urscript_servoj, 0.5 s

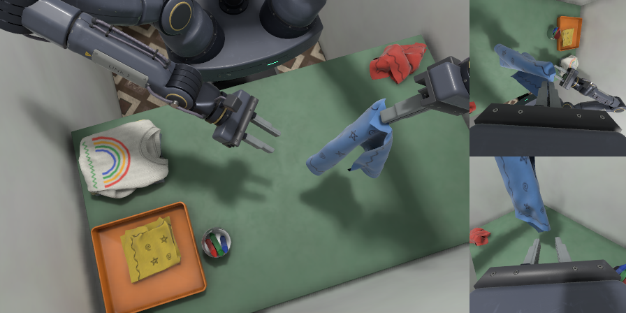R joints 56 31 76 127 -72 5 18, 460 -59 261, 56 68 -47, 77 -64 0, 30. L joints -19 35 -20 41 28 109 1, 526 108 450, -10 -57 -82, -14 -81 58, 2. Torso joints 495. Base. Camera 653 -196 984, -24 7 -97, 29 96 0
servoj([0.9813, 0.5372, 1.3200, 2.2184, -1.2579, 0.0853, 0.3141]) # right
rq_move(185) # right
servoj([-0.3334, 0.6194, -0.3507, 0.7128, 0.4877, 1.8944, 0.0257]) # left
rq_move(250) # left
set_torso([0.495])
set_base([0.000, 0.000, 0.0000])

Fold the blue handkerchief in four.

servoj([-0.3606, 0.6268, -0.3627, 0.7006, 0.4283, 1.9142, -0.0096]) # left
rq_move(248) # left
